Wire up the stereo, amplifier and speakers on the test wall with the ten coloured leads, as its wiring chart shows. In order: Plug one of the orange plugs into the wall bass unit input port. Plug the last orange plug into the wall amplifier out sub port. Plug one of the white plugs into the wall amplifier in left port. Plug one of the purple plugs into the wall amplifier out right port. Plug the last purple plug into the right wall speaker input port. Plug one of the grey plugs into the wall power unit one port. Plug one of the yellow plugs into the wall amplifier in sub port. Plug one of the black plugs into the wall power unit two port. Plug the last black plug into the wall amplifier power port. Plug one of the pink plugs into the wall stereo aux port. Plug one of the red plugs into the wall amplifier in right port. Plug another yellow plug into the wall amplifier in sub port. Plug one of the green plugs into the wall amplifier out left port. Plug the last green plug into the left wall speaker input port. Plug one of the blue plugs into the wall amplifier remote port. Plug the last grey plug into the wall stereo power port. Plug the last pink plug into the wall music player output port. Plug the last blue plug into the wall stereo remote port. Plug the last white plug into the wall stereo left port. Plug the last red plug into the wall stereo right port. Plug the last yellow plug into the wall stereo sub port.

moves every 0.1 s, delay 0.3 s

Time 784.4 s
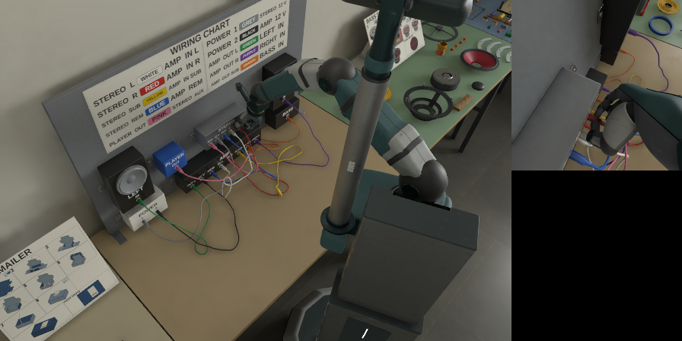C551 R484785532432572487556563554003t516534607i518558609m507545563e553675470

R501499500t501501499i500499499m500500506
R504496500m500500505
R507492501500501500500m500499504
R511489502
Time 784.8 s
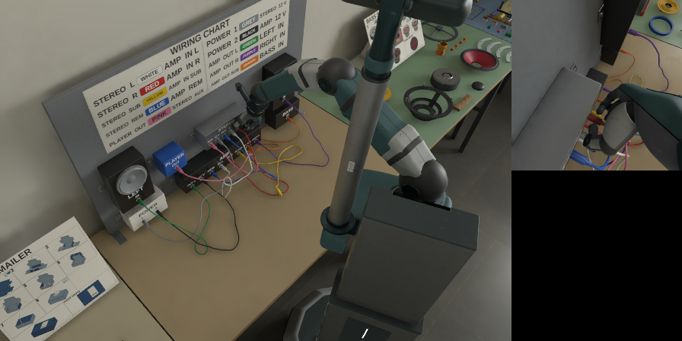C551 R484785532432572487556563554012t517528607i517566608m507544569e553675470

R513487502500502500500
R513487502
R511489502500501500500
R506493501500501500500
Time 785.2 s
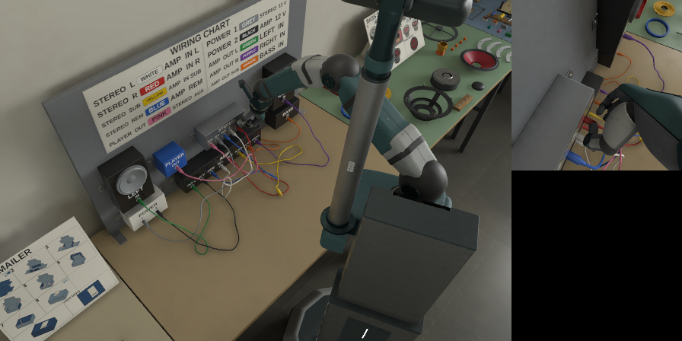C551 R487781533432572488557563553010t517529606i517565608m507543574e554672470

R502497501
hold
hold
R509498491
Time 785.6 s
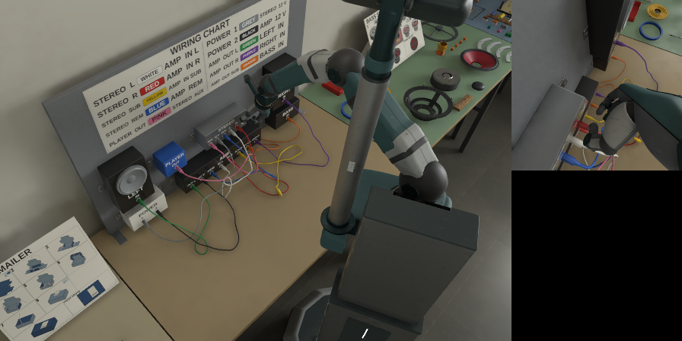C551 R491777533431572489558563552010t517529606i517565608m507543574e557667469

R518495482
R525492475
R528491471
R528491471499501500500
R528492473
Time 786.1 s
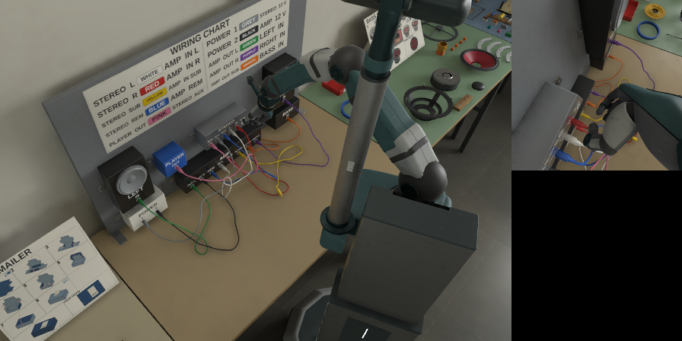C551 R494776530431572489558563552010t517529606i517565608m507543574e559663467

R525493476
R520494480
R511497488
R503499496
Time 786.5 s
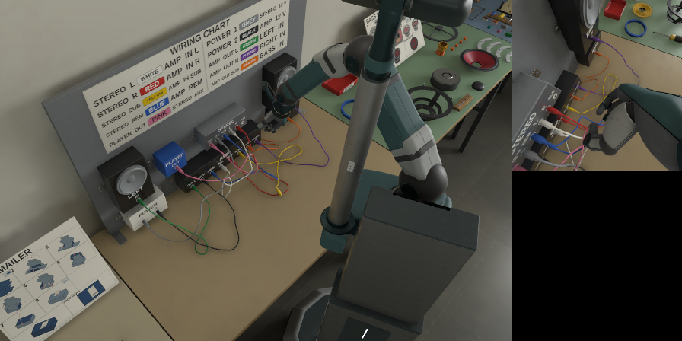C551 R507773517431572490558563551010t517529606i517565608m507543574e566652460

hold
R500500501500500500500
R500500500
R501500500
